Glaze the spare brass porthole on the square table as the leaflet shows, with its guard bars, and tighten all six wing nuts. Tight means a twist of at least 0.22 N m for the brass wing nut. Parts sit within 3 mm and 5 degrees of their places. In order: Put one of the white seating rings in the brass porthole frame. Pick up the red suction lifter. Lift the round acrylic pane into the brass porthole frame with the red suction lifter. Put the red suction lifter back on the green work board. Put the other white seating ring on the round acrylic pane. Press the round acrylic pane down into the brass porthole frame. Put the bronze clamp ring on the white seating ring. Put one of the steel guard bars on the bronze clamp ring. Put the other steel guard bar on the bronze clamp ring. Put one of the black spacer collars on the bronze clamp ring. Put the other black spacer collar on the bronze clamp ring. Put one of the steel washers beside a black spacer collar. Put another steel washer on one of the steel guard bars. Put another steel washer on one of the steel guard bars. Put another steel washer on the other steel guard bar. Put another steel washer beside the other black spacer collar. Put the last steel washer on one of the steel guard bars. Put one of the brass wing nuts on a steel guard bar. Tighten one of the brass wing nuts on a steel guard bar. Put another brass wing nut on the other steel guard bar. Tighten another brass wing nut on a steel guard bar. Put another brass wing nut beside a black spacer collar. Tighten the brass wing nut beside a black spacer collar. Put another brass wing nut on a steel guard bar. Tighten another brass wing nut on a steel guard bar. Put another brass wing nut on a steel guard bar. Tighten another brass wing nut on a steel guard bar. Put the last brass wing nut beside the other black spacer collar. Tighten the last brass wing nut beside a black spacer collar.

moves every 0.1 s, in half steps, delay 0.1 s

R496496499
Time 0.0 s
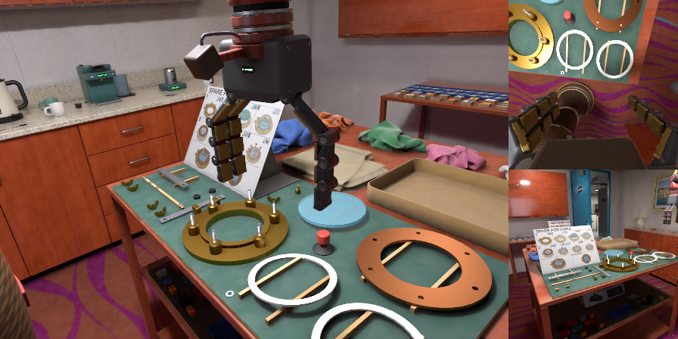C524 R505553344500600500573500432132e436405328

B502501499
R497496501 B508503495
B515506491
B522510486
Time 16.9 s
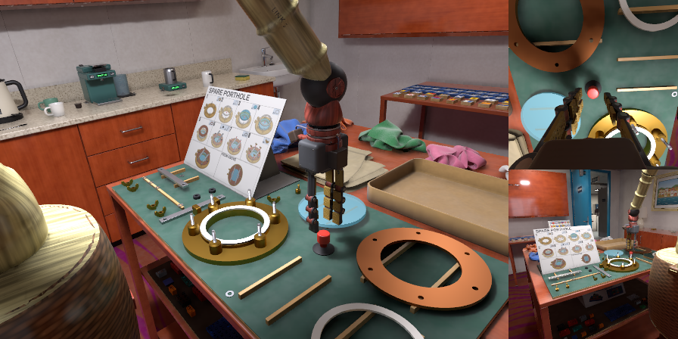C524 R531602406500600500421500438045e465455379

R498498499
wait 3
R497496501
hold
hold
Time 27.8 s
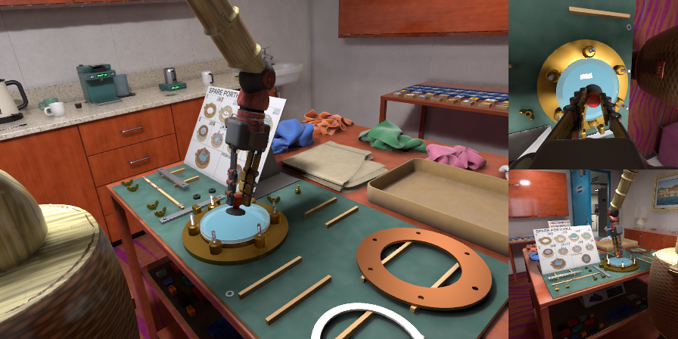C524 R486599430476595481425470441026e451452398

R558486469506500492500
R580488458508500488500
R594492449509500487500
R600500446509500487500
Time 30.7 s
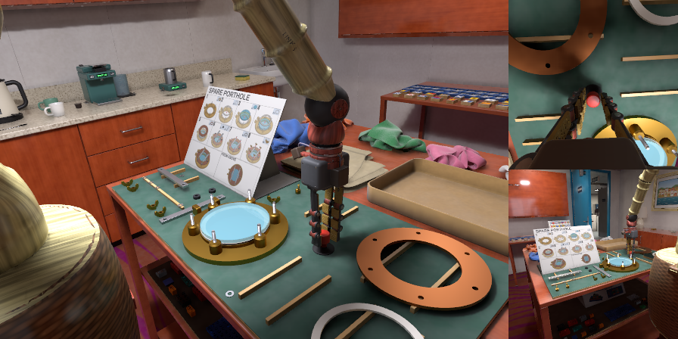C524 R531612406497600497421496439039e471462383

hold
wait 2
R498488499
R498480499
R496468498
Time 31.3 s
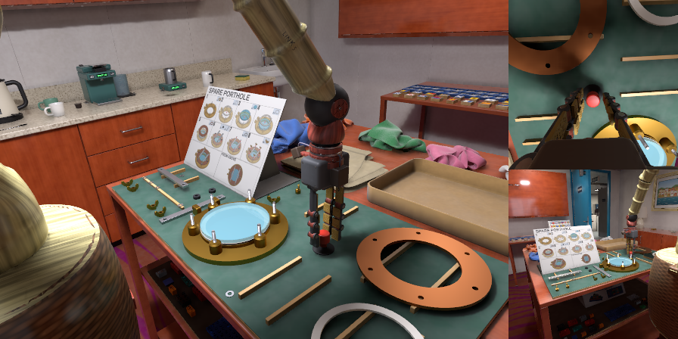C524 R531611406497600497421496439040e470461382

R492458494500500500490
R483452485
R470452471498500499500
R452462453496500500500
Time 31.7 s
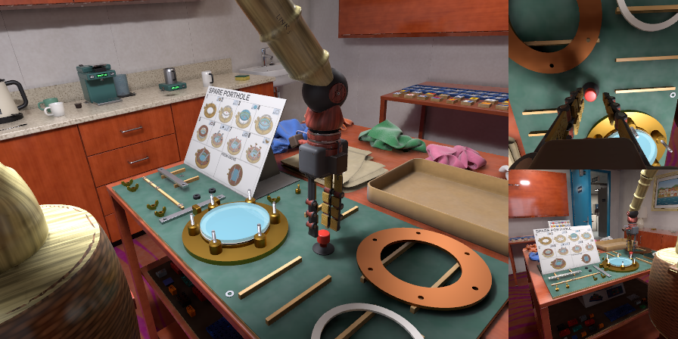C524 R529603404498600497421496439038e464453379

R439472439496500500500
R428486430494500499500
R423498422494500499500
R421506421494500499500
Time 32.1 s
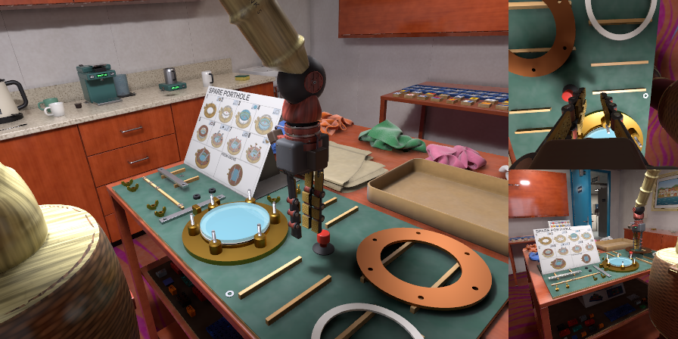C524 R515598391499600494421495439030e454445372

R425512423494500499500
R435516433494500499500
R447518446494500499500
R463516463
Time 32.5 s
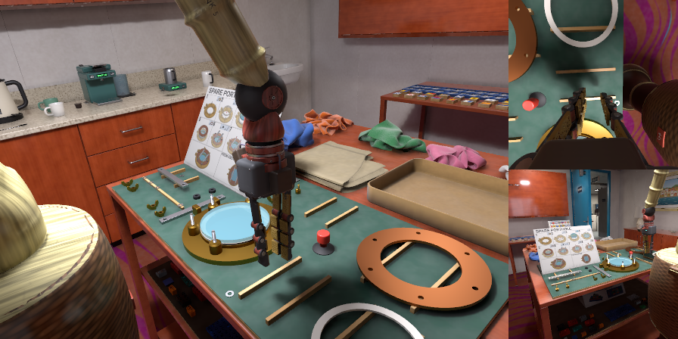C524 R500601375500600490421494439030e448443366

R476512477497500501500
R487506486497500501500
hold
hold
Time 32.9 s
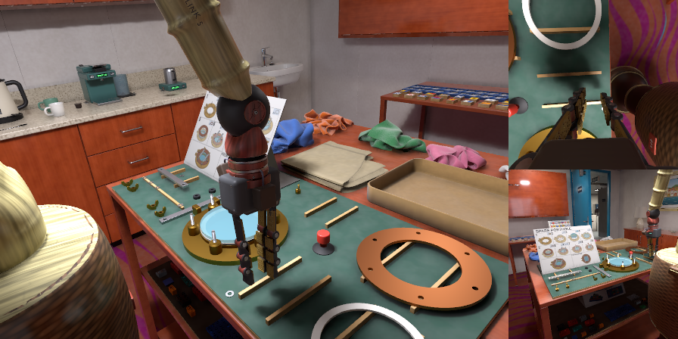C524 R496604371500599488421493439030e447443366

hold
R501488498
R504478493
R514466482
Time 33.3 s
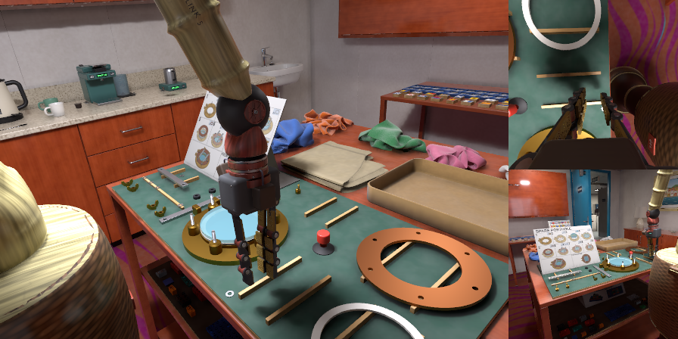C524 R496603371500599488421493439030e446442365

R522462471
R529462461
R531468457
R526480462
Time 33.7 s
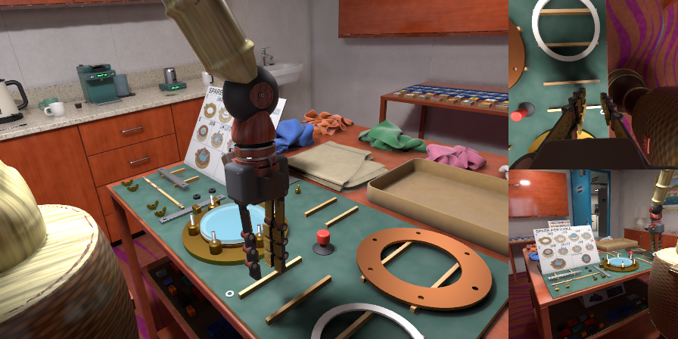C524 R501595364501599489421493439030e445439360

R519492472
R509496487
hold
hold
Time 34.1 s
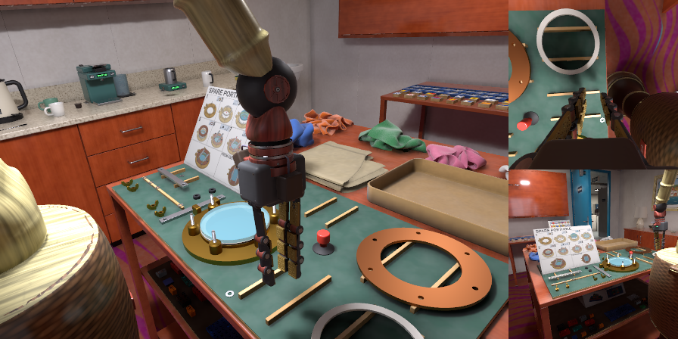C524 R505594359500599489421493439030e446439359

hold
R500492496
R504486488
R511484474503500499500
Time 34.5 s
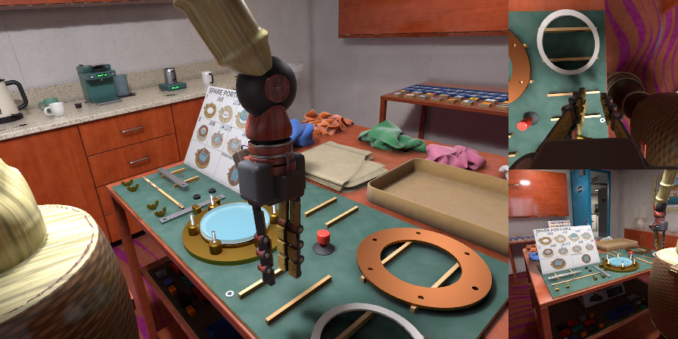C524 R505593358500599488421493439030e445439358

R519486458504500500500
R531494439506500501500
R538504425507500499500
R542522418507500499500
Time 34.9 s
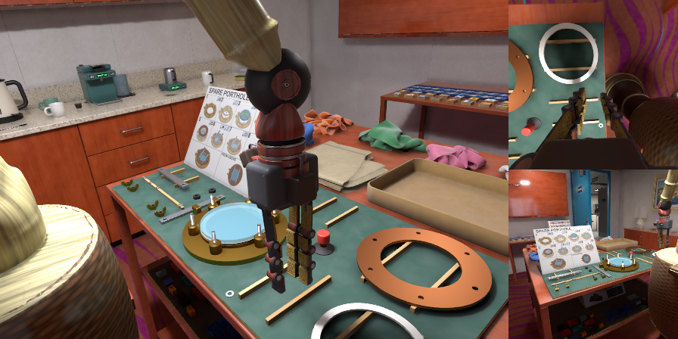C524 R511592348500600492421495439030e449439351

R538536421507500499500
R531544435507500499500
R523542451504500500500
R513534471503500499500
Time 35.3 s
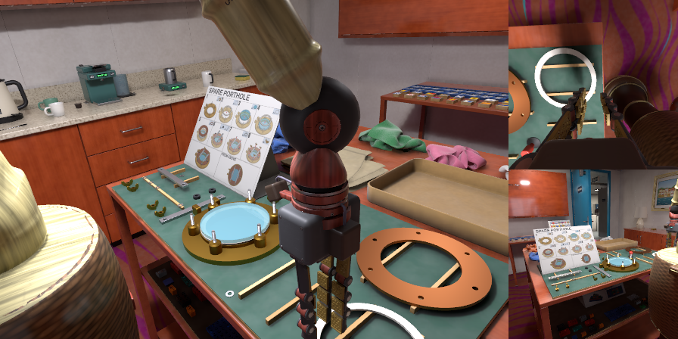C524 R518599334500600498421499439030e457445344

R506524485
R499510493
hold
hold
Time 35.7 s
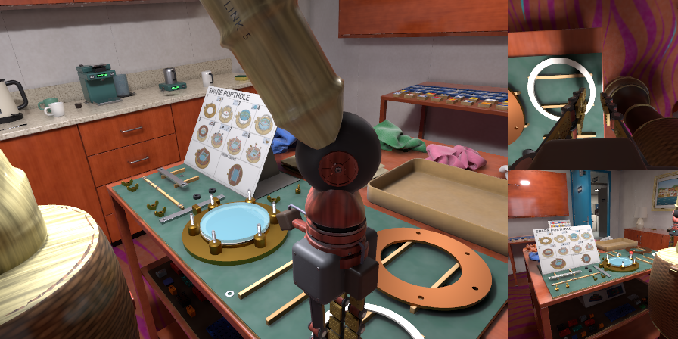C524 R521605329500600500421500439030e462449340

hold
R499510502
R501524503
R501536503
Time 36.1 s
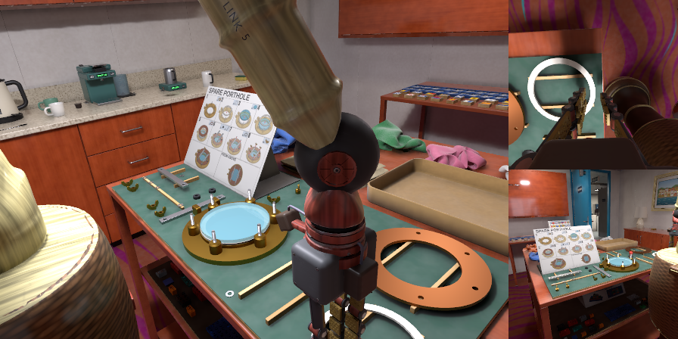C524 R521607329500600500421500439030e464451340

R501538503501500498470
R497532501
R496518500
R496506500
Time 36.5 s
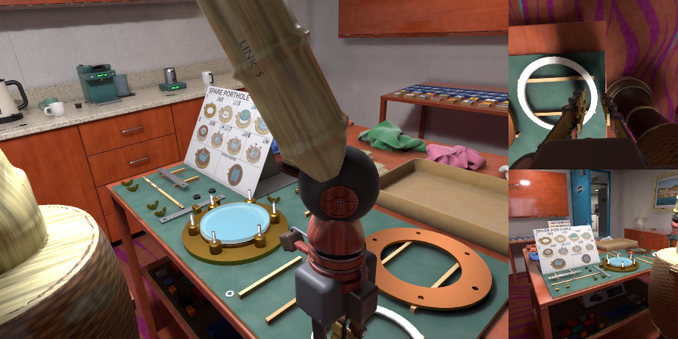C524 R521615329500600500421500439030e468456339

R497498501
hold
hold
hold
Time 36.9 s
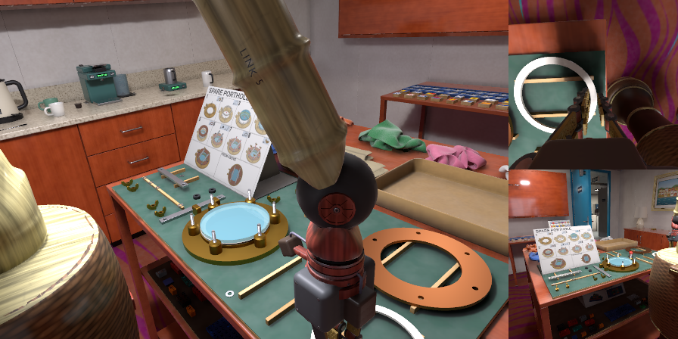C524 R521615330500600500421500439015e468456339

hold
R496486503
R491476509
R483460520
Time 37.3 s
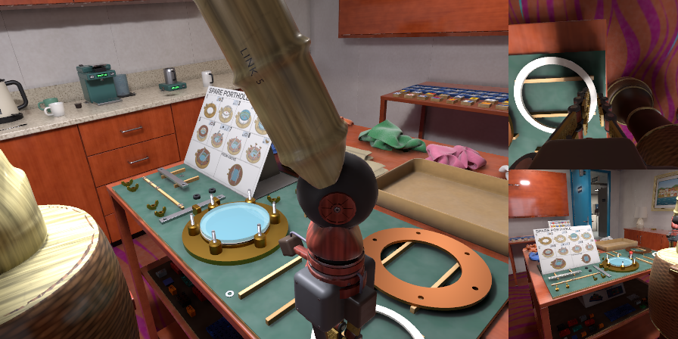C524 R521614330500600500421500439014e466454340

R473450536
R463442555
R452442572
R445450584
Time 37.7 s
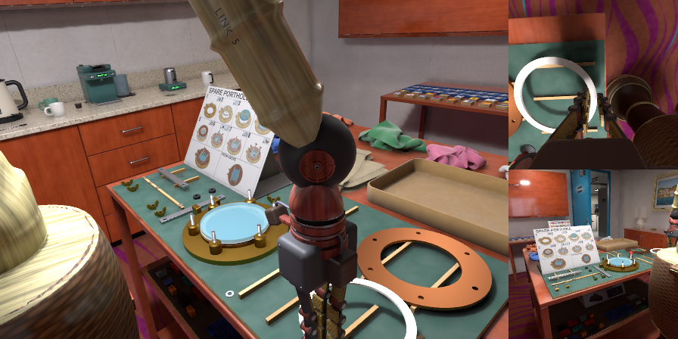C524 R515604339501600499421500439014e456445347

R439458592
R435468597
R435474597
R434482599
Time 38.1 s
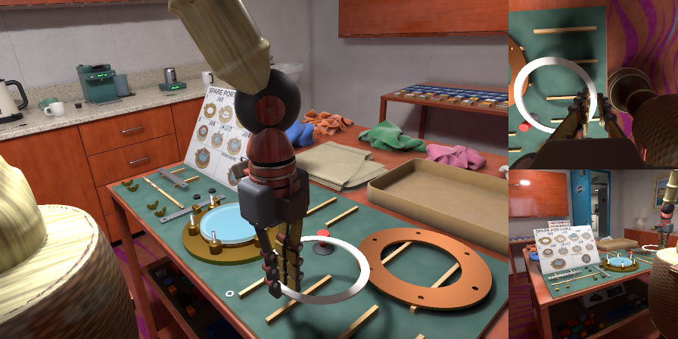C524 R502596359501600499421500438014e444438357

R435486601
R435490601
R433492600
R433498600
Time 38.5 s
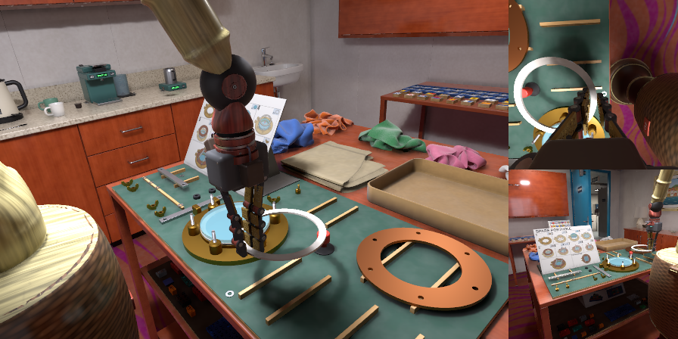C524 R489593381501600498421500439014e435435366

R433502600
R436510600
R437514596
R444518584505498503500
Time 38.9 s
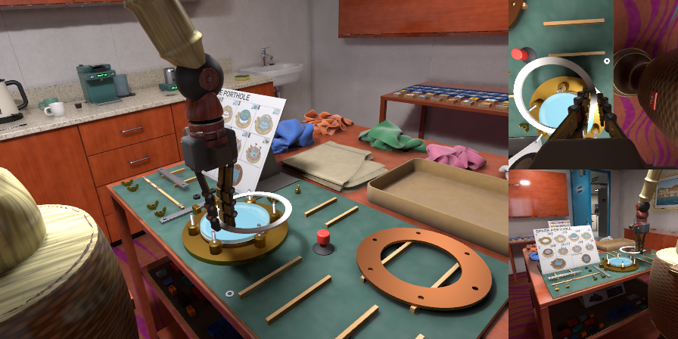C524 R475595403501600498421500439014e430435375

R454518568
R469514547504500502500
R480510530
R489506512
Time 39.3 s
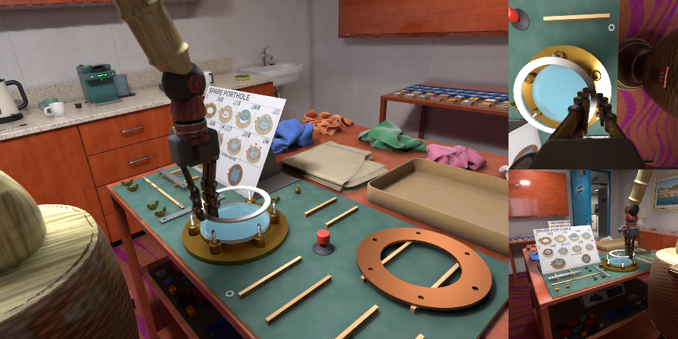C524 R466599416501600499422500438014e429438382

hold
R501498498
hold
hold
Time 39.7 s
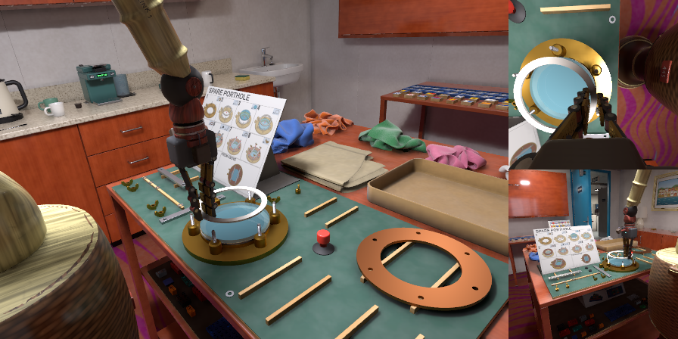C524 R465599417500600500422500438014e430438383

hold
hold
R502496496
hold
hold
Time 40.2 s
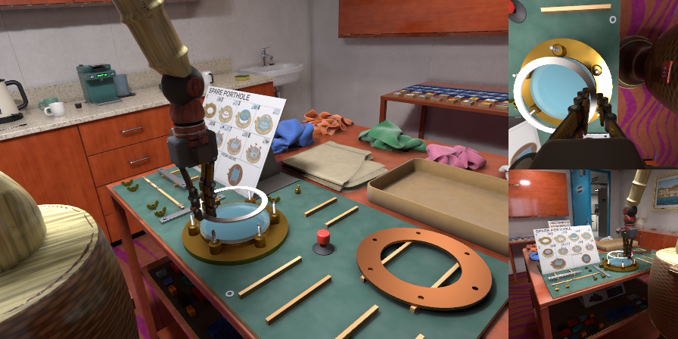C524 R466599417500600500422500438014e430438382

hold
R499504497
R500514496
R500524496
R500532496
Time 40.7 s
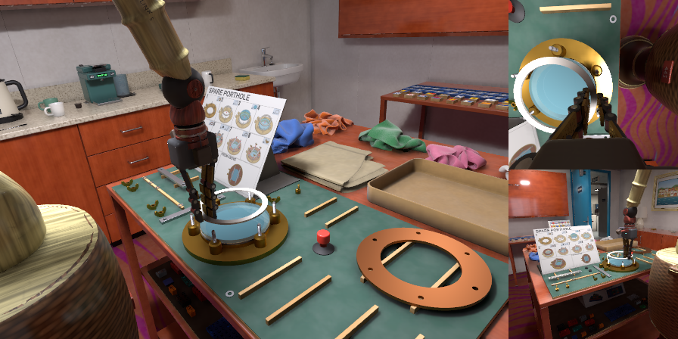C524 R466601417500600500422500438014e431439383

R500532496
R497526496501500498500
R499514497
R499506497
